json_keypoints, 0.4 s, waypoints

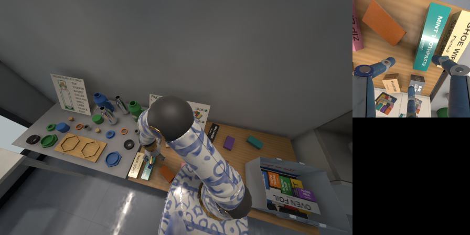R 192 353 101, 1 -1 -100, 28 96 0, 91, tips 0 -47 147, 49 28 147, -49 28 147. Base. Camera 9 169 848, 55 14 -83, 26 -97 0
{"arm": {"points": [191.0, 353.4, 221.0, 176.7, 299.3, 101.2, 207.5, 405.7, 100.7], "thumb": [0.0, -47.1, 147.0], "index": [48.7, 28.5, 147.0], "middle": [-48.8, 28.5, 147.0]}, "base": [0.0, 0.0, 0.000]}

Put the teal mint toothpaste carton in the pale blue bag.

{"arm": {"points": [131.6, 402.4, 207.7, 133.7, 346.9, 87.8, 132.4, 457.7, 87.7], "thumb": [0.0, -47.0, 147.0], "index": [49.2, 28.6, 147.7], "middle": [-49.2, 28.6, 147.6]}, "base": [0.1, 0.1, 0.000]}
